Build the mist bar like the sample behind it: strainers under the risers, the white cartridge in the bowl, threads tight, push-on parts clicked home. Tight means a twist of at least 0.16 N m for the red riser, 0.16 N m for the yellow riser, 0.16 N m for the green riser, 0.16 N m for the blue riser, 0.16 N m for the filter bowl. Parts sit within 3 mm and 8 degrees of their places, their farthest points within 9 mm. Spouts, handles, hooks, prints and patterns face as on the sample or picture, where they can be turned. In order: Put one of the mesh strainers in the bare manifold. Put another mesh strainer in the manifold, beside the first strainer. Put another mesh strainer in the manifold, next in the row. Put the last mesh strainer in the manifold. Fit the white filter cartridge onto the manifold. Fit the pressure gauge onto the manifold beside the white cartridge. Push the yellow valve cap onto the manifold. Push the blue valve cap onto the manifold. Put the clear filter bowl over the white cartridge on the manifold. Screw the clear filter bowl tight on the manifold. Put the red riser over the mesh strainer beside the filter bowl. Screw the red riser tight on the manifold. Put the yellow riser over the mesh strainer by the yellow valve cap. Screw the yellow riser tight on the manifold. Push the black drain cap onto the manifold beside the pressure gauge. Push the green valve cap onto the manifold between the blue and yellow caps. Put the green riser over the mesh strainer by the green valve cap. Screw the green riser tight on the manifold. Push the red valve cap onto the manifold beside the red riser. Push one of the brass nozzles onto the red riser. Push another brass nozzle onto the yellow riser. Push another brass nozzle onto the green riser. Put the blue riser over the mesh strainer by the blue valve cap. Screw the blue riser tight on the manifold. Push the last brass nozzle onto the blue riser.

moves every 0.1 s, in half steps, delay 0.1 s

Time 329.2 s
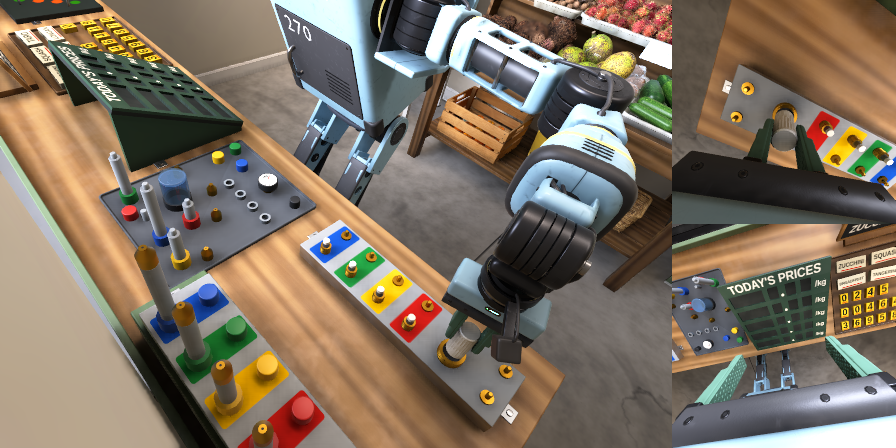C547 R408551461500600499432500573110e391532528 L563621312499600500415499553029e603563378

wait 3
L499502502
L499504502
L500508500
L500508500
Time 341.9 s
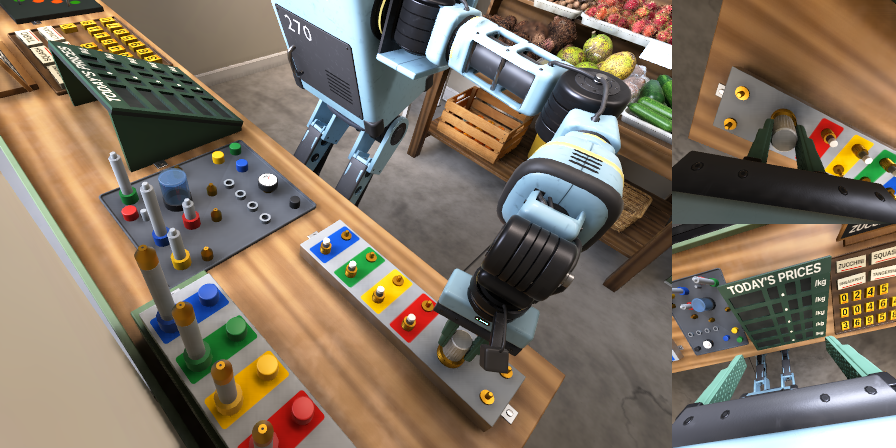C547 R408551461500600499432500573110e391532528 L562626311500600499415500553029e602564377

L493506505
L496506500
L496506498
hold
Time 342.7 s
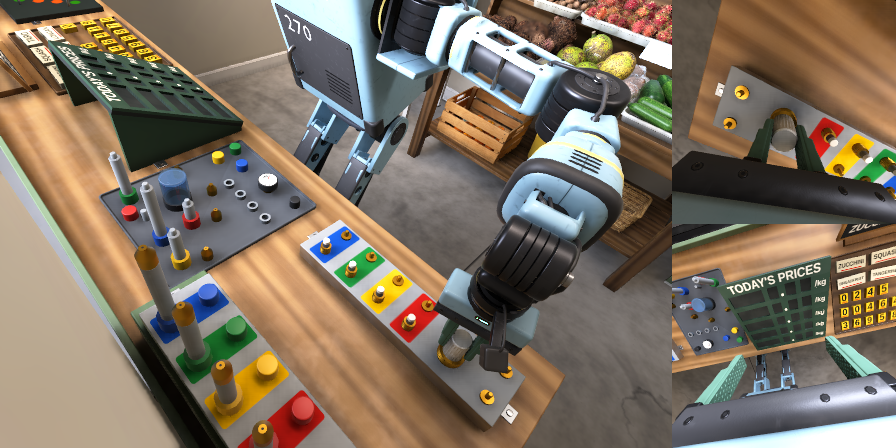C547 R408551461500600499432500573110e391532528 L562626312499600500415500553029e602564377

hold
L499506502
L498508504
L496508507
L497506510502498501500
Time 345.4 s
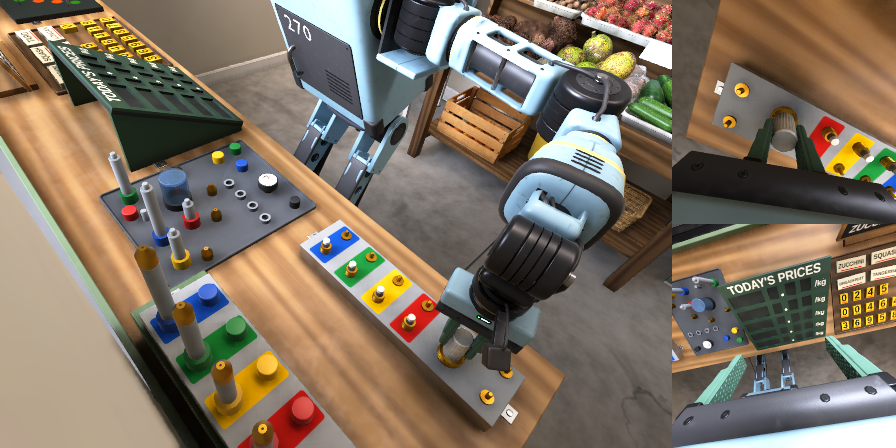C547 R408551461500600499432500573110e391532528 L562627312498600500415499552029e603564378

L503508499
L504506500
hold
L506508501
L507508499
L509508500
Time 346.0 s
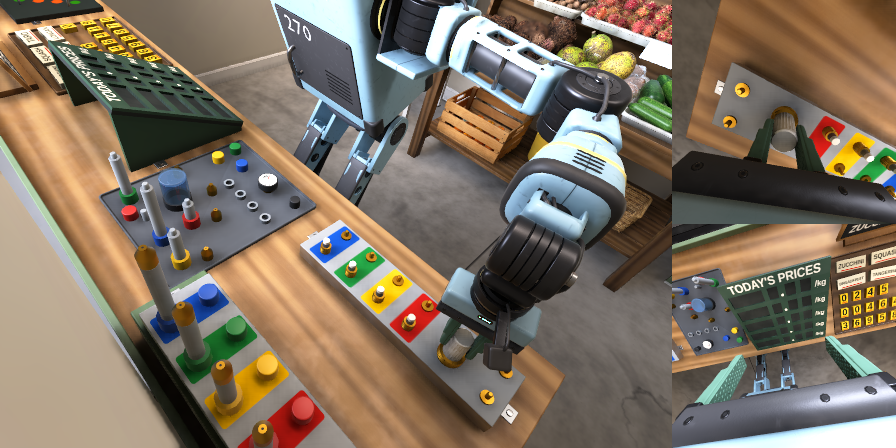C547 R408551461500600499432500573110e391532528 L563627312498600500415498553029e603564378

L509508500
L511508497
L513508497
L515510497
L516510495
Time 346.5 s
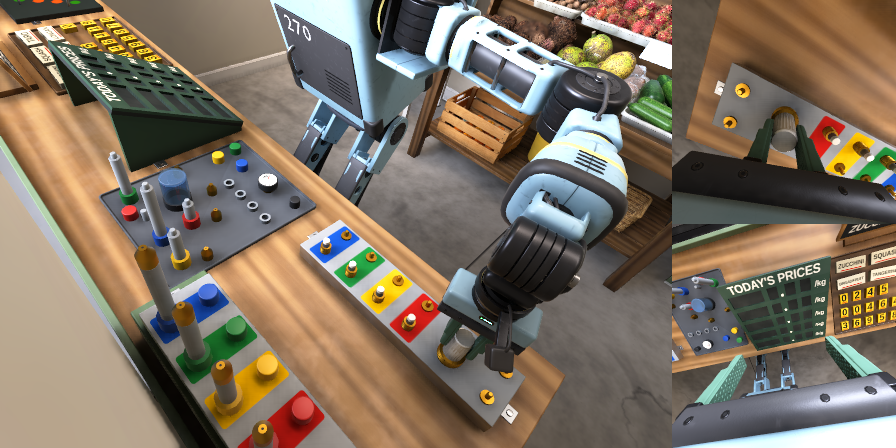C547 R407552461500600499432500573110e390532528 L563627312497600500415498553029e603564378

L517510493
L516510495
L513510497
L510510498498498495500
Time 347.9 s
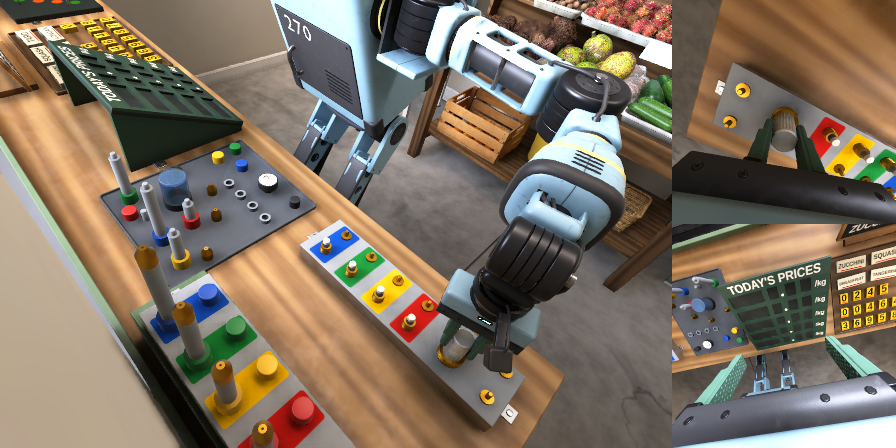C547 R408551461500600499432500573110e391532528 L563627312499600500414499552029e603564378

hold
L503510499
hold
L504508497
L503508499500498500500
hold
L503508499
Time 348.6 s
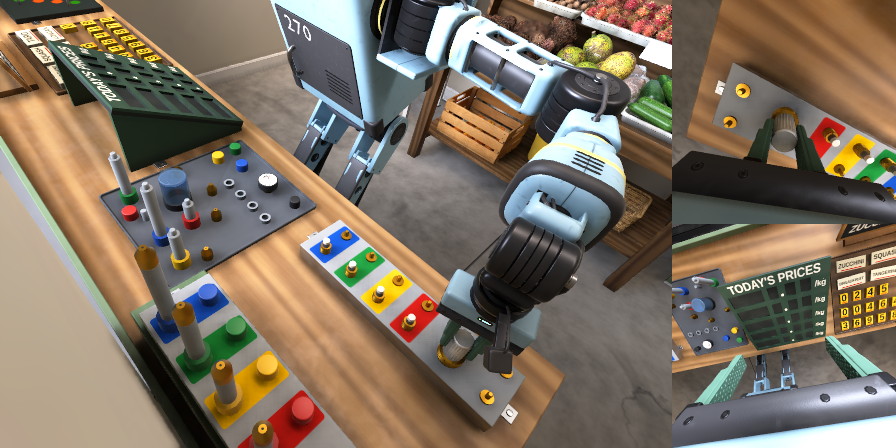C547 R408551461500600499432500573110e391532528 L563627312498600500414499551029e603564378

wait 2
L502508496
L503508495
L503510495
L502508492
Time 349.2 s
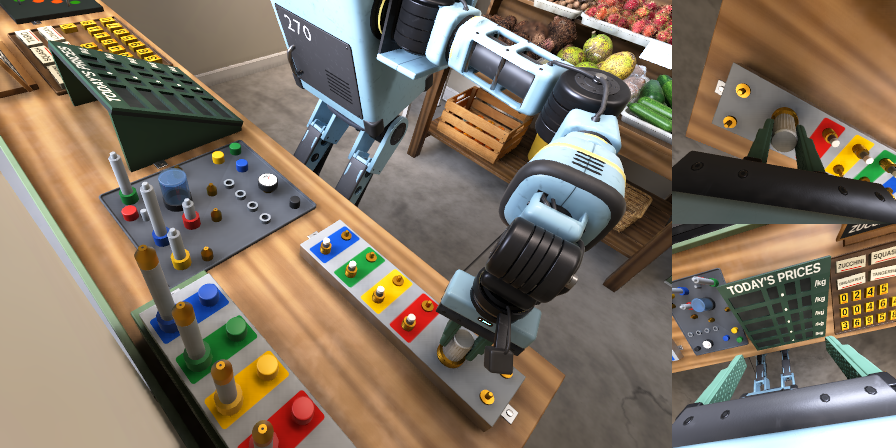C547 R408551462500600499432500573110e391532528 L562627312498600500414499551029e602564377

L501508489
hold
hold
L502510492
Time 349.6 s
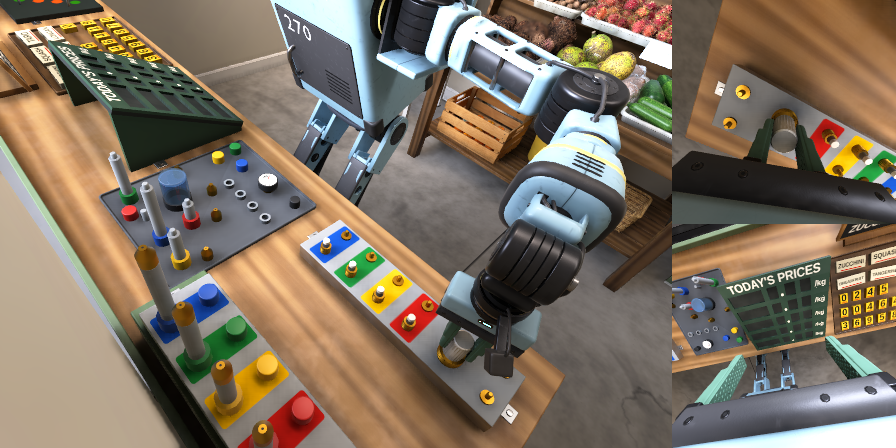C547 R408551462500600499432500573110e391532528 L562627311498600501414498551029e602564377

hold
hold
L502506496
L503504499
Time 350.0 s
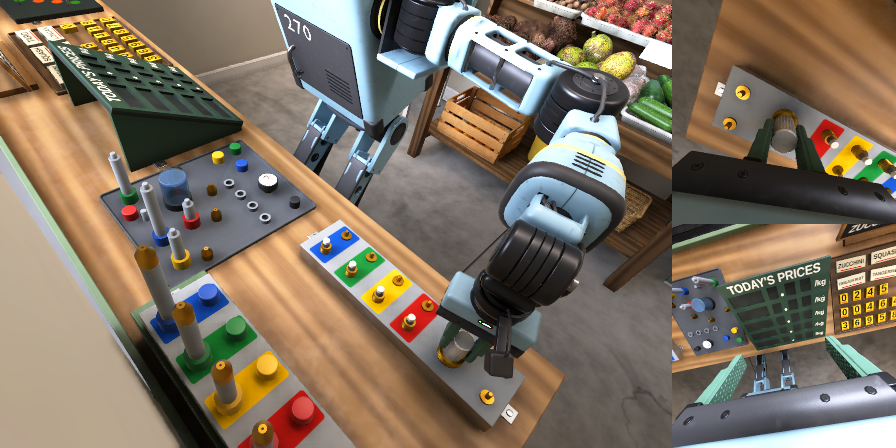C547 R408551462500600499432500573110e391532528 L562627311498600501414498551029e602564377

hold
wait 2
L500500500500500500500
hold
hold
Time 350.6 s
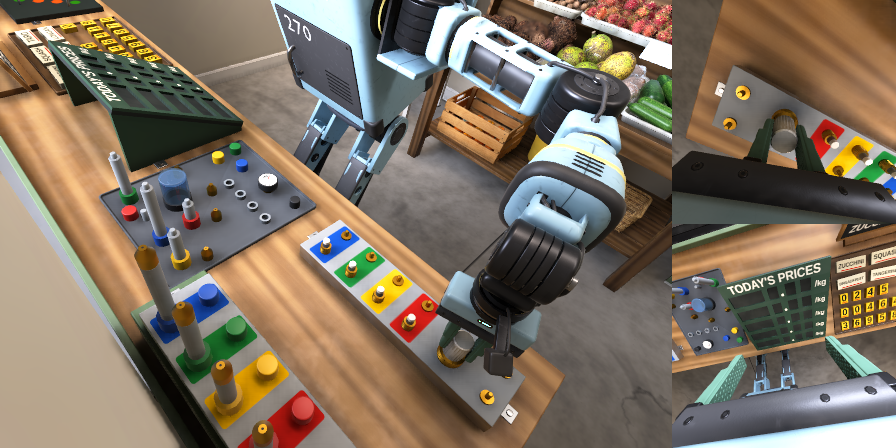C547 R408551461500600499432500573110e391532528 L562627311498600500414498551029e602564377

hold
L500500500500500500511
hold
hold
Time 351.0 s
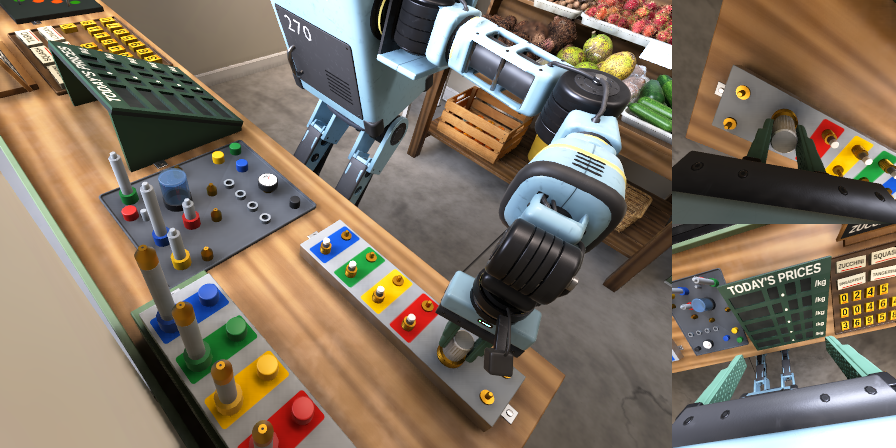C547 R408551461500600499432500573110e391532528 L562627311498600500414498551040e602564377

hold
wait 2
L503490499
L503476499498500499500
L502450501
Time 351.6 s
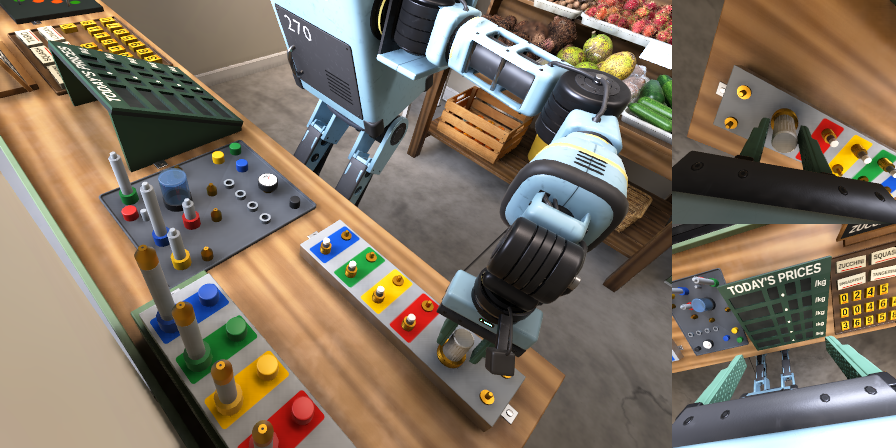C547 R408551461500600499432500573110e391532528 L562625311498600500414498551040e602564377

L495428506
L479426523500498500500
L462440543501496498518
L447468560501492498500
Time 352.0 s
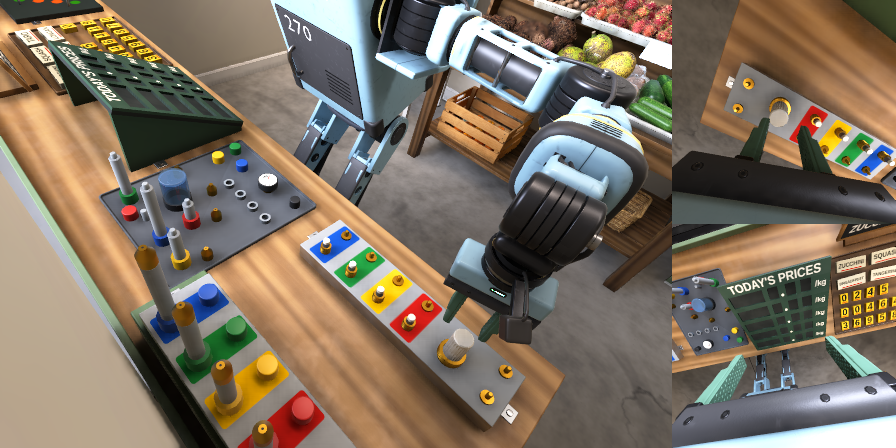C547 R408551461500600499432500573110e391532528 L560612315498600499414499550040e603563378

L438496572500490500500
L433514578502490501500
L432518580502492501500
L430518579502492501500
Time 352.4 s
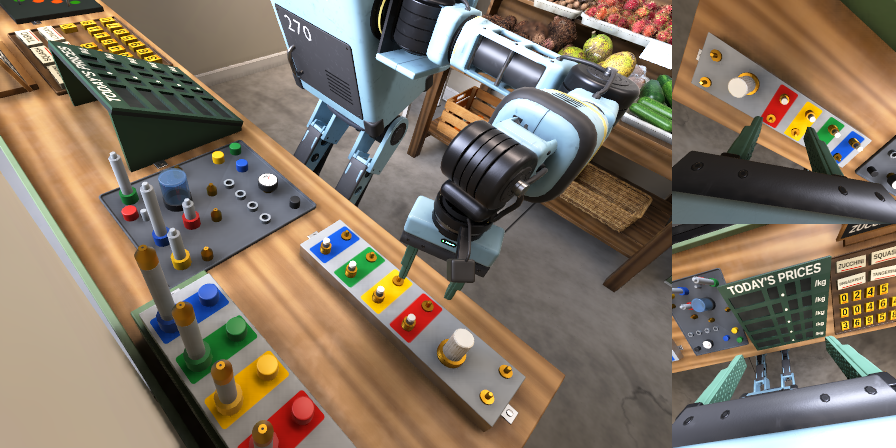C547 R408551461500600499432500573110e391532528 L547611330499600499410500544058e605563380

L430518579502492501500
L430518579502492501500
L433518578500490500500
L433516578500490500500
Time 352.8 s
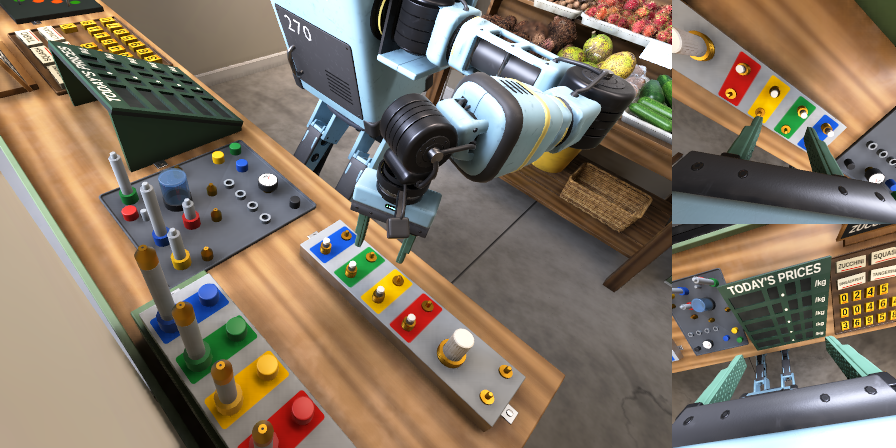C547 R408551461500600499432500573110e391532528 L530615349500600499407500538058e602563377

L433516578502490501500e464498475
L433518578502492501500e456494473
L433518578500492500500e446496470
L433518578500490500500e439500469
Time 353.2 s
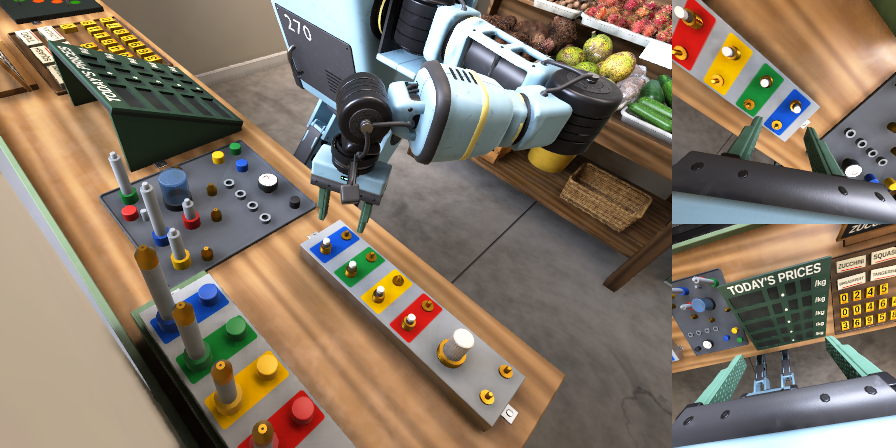C547 R408551461499600499432500573110e391532528 L516618366500600499405500532058e592562371

L433518578502490501500e431498469
L431518577501490503500
L433520578500492500500
L433520578500492500500
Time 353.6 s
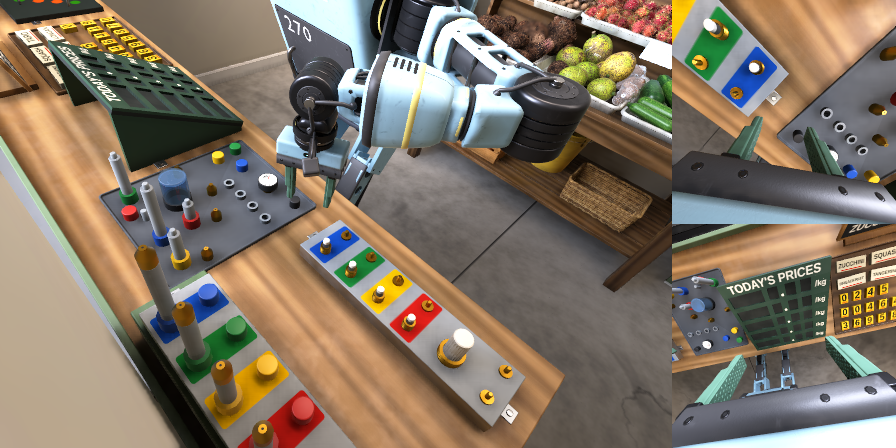C547 R408552461500600500432500573110e390532528 L503622380500600499403500525058e581562366

L434524576502490501500
L434526576502490501500e398508488
L439528570500492500500
L455528553500494500500
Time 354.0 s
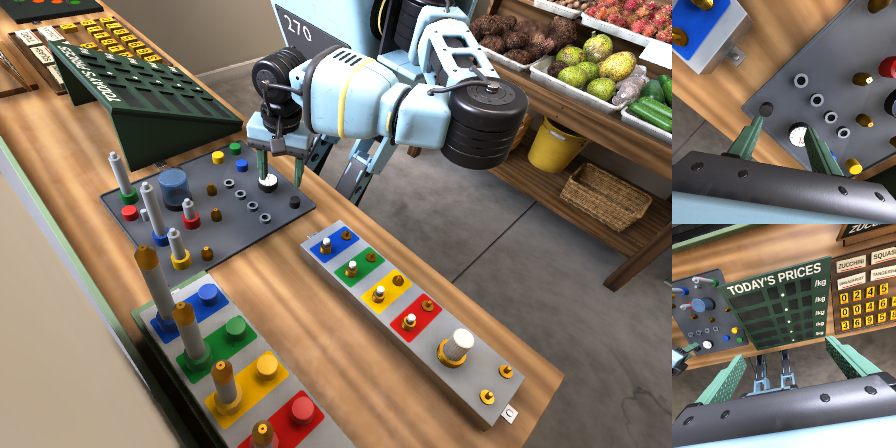C547 R408551461499600499432500573110e391532528 L489627397501600500402501519058e559564362

L474526534
L489518512
L498512504
L500508500
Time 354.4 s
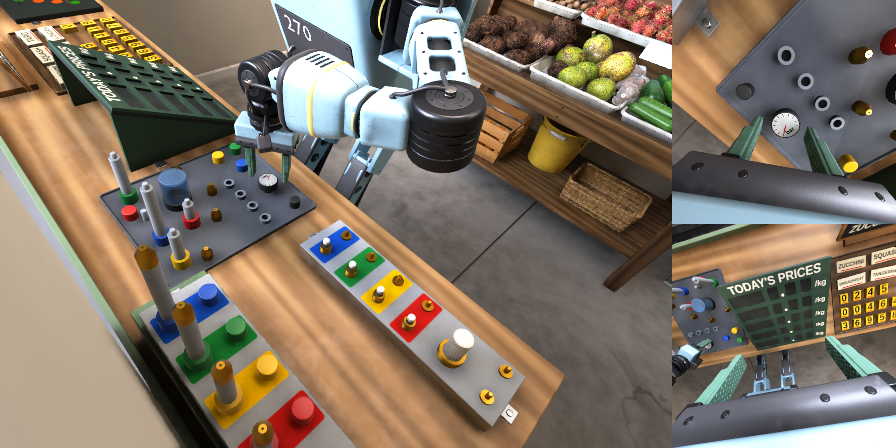C547 R408551461500600499432500573110e391532528 L483632403501600500401501517058e548567362

hold
L500504500
L501502498
hold
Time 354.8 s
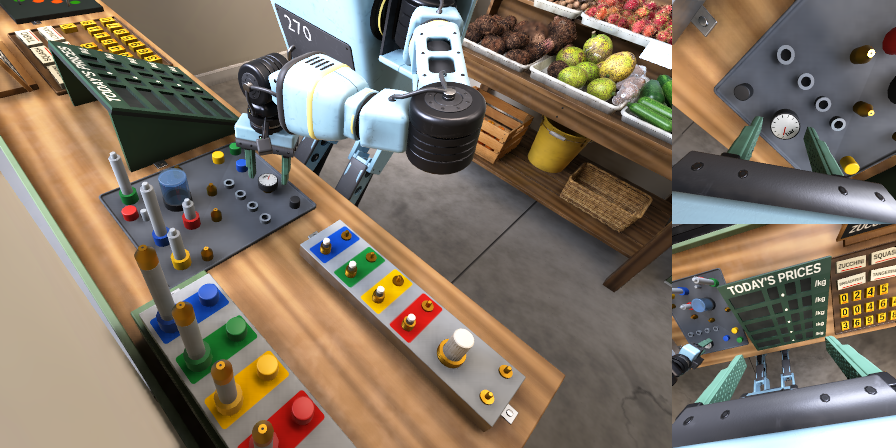C547 R408551461500600499432500573110e391532528 L483633403501600500401501517058e548568362

hold
hold
L497516501
L496528500
L497526501
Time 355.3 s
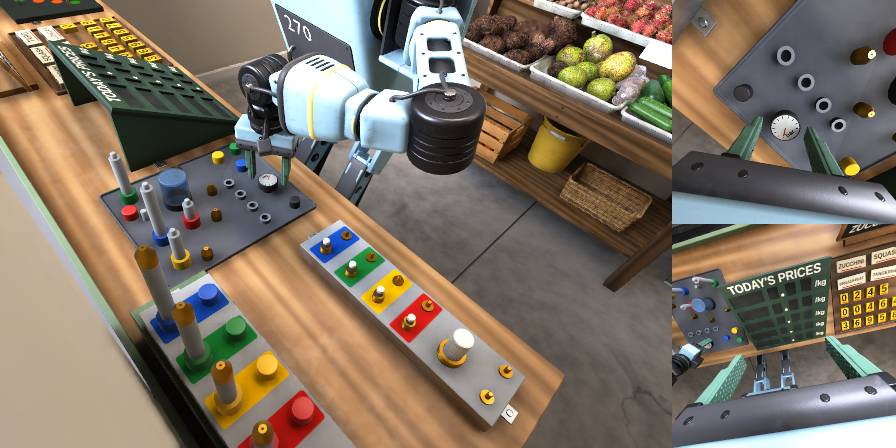C547 R408551461500600499432500573110e391532528 L483635403501600500401501517058e547570362

L498514499
hold
L500502500
L500500500499500502474
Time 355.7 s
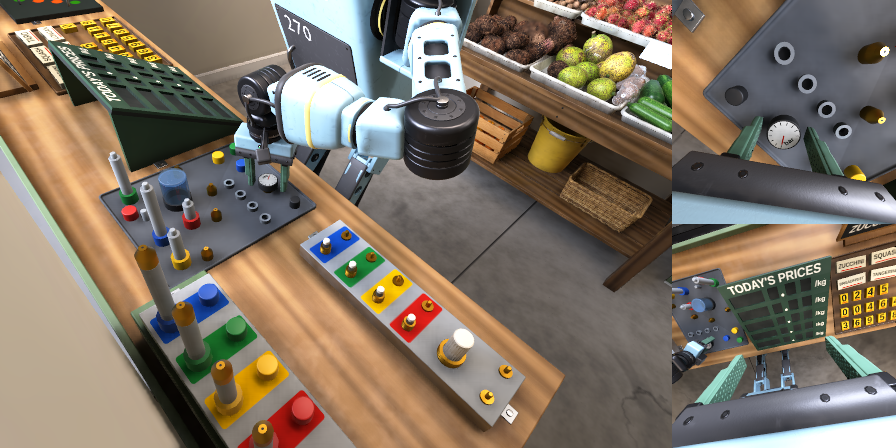C547 R408551461500600499432500573110e391532528 L483638403501600500401501517058e547571362

hold
hold
hold
hold
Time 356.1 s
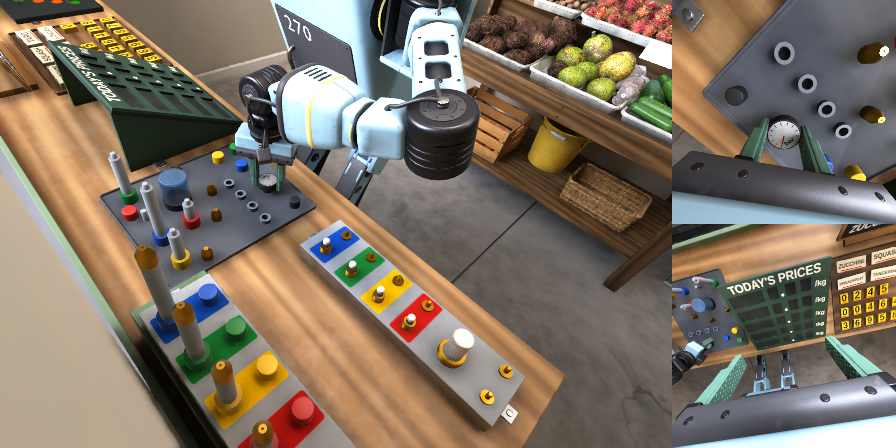C547 R408551461500600499432500573110e391532528 L483638403500600500401500517040e547571362

hold
L501488498
L505472496
L517456480500508500500e529470497
L533446463501516498500
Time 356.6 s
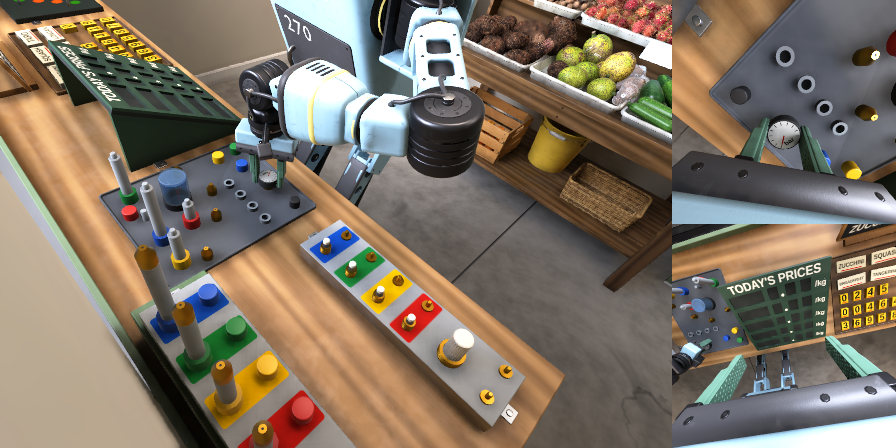C547 R408551461500600499432500573110e391532528 L484634402500600500402500518040e548569362

L549446444501524498500
L558452431500528500500
L563462425500530500500
L566468424500532500500
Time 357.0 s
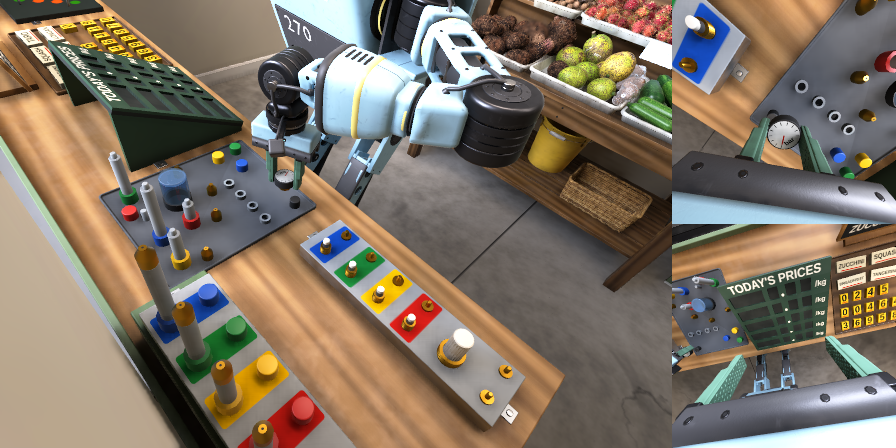C547 R408551461500600499432500573110e391532528 L496622387500600500407500538040e569563363

L567472422500534500500
L567476422500534500500
L568478420498534499500
L567480422498534499500
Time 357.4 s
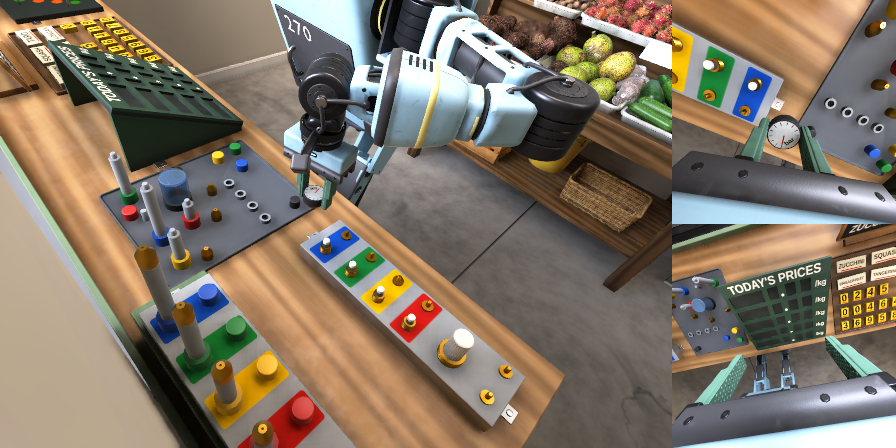C547 R408551461500600499432500573110e390532528 L511617370499600500420499559040e588562369

L565482421498534499500
L566484419500534500500
L569486418501534498500
L568486420498534499500
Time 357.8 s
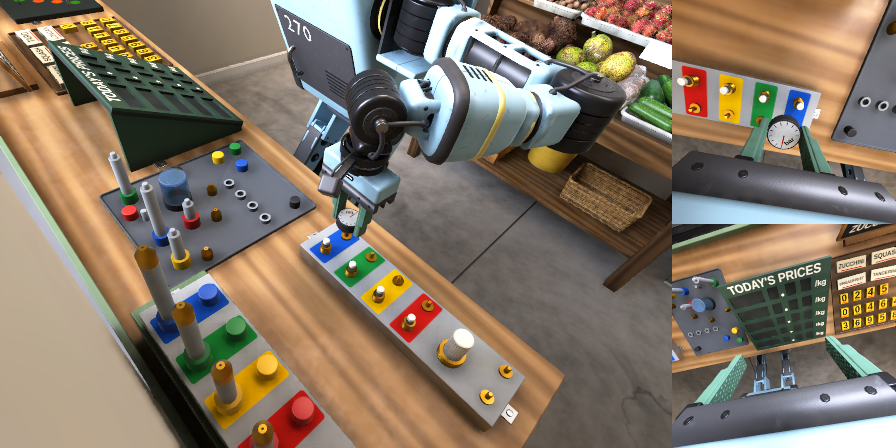C547 R408551461500600499432500573110e390532528 L525613353499600501437499577040e599563375

L568488420498534499500
L568488420498534499500
L568490420500534500500
L566492419500534500500
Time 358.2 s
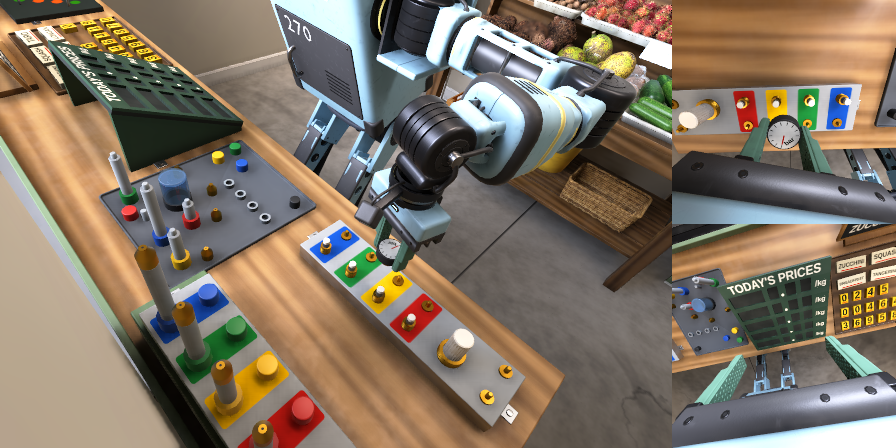C547 R408551461500600499432500573110e390532528 L540611336498600500458499591040e604563379

L569494418498534499500
L568498420498534499500
L568500420498534499500
L566504419498536499500
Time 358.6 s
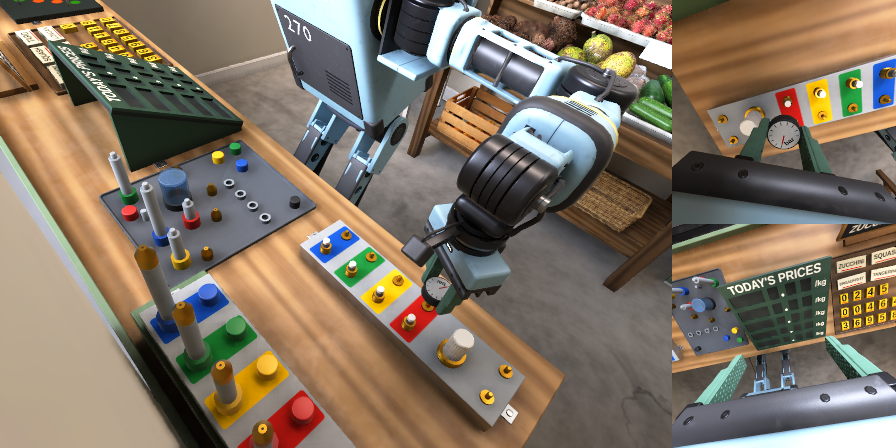C547 R408551461500600499432500573110e390532528 L553610321498600500478499598040e604563379

L566512419500536500500
L563522420500534500500e469496477
L560540427498530499500e465496475
L551550436496526500500e462500474
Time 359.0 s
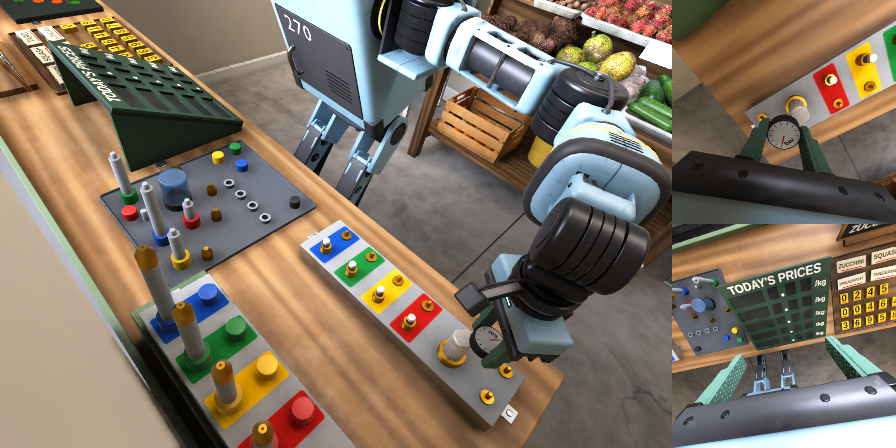C547 R408551461499600499432500573110e391532528 L569615303497600501506499600040e597562374

L530552459498518499500
L512542481
L501530494
L500516500
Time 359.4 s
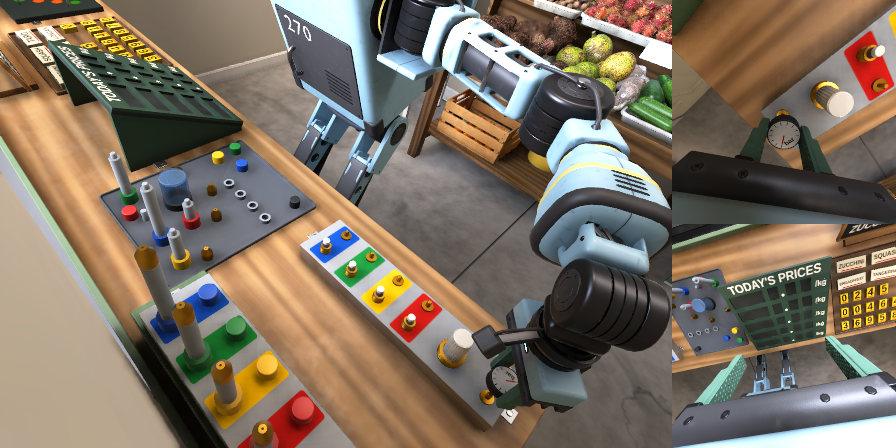C547 R408551461500600499432500573110e391532528 L573624297498600500513500599040e593564371

L497508501
L498506499
hold
hold
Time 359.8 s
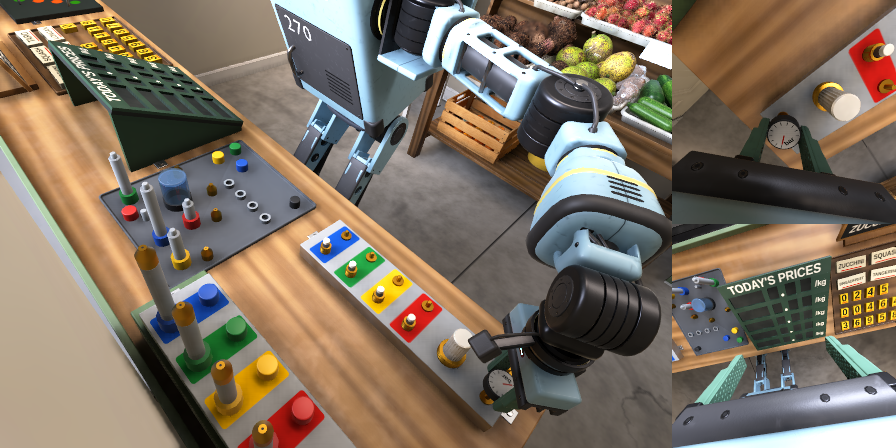C547 R408551461500600499432500573110e391532528 L573626297498600500513500599040e592564371

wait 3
L500502500
L498506499
L498508499
L500508500
L500508500
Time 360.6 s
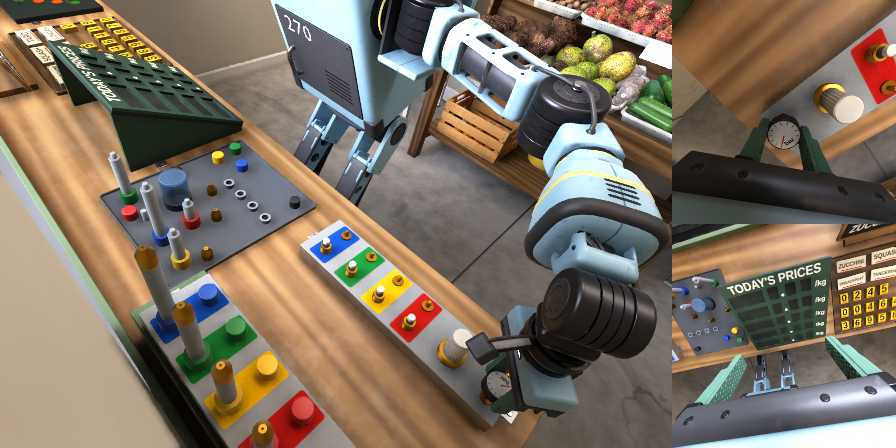C547 R408551461500600499432500573110e391532528 L573627297498600500513500599040e592565371

L500510500
L500514500
L502518501
L502520501
